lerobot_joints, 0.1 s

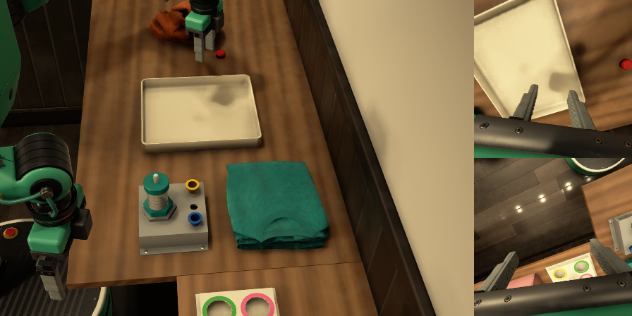R joints -6 122 17 107 123 -89 23, 464 -455 266, 0 0 -100, 0 100 0, 110. L joints 100 51 -87 103 -81 98 -144, 572 262 157, 1 -1 -100, 31 95 0, 46. Torso joints 597. Base. Camera 758 -985 1077, -5 69 -72, 99 11 3
{"right_j1.pos": -6.4, "right_j2.pos": 122.1, "right_j3.pos": 17.3, "right_j4.pos": 106.8, "right_j5.pos": 123.2, "right_j6.pos": -89.1, "right_j7.pos": 23.3, "right_grip.pos": 100, "left_j1.pos": 100.3, "left_j2.pos": 50.6, "left_j3.pos": -87.1, "left_j4.pos": 103.4, "left_j5.pos": -81.3, "left_j6.pos": 98.4, "left_j7.pos": -144.3, "left_grip.pos": 41, "t1.pos": 596.7, "forward.pos": 0.0, "left.pos": 0.0, "turn_left.pos": 0.0}

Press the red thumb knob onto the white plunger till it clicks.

{"right_j1.pos": -6.5, "right_j2.pos": 122.1, "right_j3.pos": 17.4, "right_j4.pos": 106.7, "right_j5.pos": 123.2, "right_j6.pos": -89.1, "right_j7.pos": 23.3, "right_grip.pos": 100, "left_j1.pos": 98.9, "left_j2.pos": 55.9, "left_j3.pos": -87.3, "left_j4.pos": 102.2, "left_j5.pos": -83.6, "left_j6.pos": 98.3, "left_j7.pos": -147.0, "left_grip.pos": 41, "t1.pos": 596.7, "forward.pos": 0.0, "left.pos": 0.0, "turn_left.pos": 0.0}
